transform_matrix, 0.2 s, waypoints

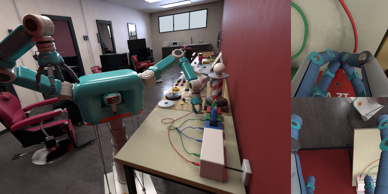R 365 -205 439, 0 0 -100, 0 100 0, 126, tips 0 -73 123, 72 0 123, 0 72 123, -72 0 123. L 206 580 37, 5 8 -100, -98 -20 -6, 1, tips 0 7 121, 7 0 122, 0 -8 122, -15 0 122. Base. Camera 1017 -28 574, -90 25 -37, 30 95 -9
right matrix: -1.000 -0.001 -0.004 0.365 -0.001 1.000 -0.002 -0.205 0.004 -0.002 -1.000 0.439; gripper: 0.126; thumb: 0.000 -0.073 0.123; index: 0.072 0.000 0.123; middle: 0.000 0.072 0.123; ring: -0.072 0.000 0.123
left matrix: 0.207 -0.977 0.047 0.206 -0.976 -0.203 0.078 0.580 -0.066 -0.062 -0.996 0.037; gripper: 0.001; thumb: 0.000 0.007 0.121; index: 0.007 0.000 0.122; middle: 0.000 -0.008 0.122; ring: -0.015 0.000 0.122
base: 0.000 0.000 0.000

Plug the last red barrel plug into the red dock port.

right matrix: -1.000 0.000 -0.001 0.365 0.000 1.000 0.000 -0.205 0.001 0.000 -1.000 0.439
left matrix: 0.214 -0.976 0.040 0.216 -0.974 -0.210 0.084 0.597 -0.073 -0.057 -0.996 0.036; gripper: 0.000; thumb: 0.000 0.005 0.121; index: 0.003 0.000 0.120; middle: 0.000 -0.003 0.119; ring: -0.009 0.000 0.120
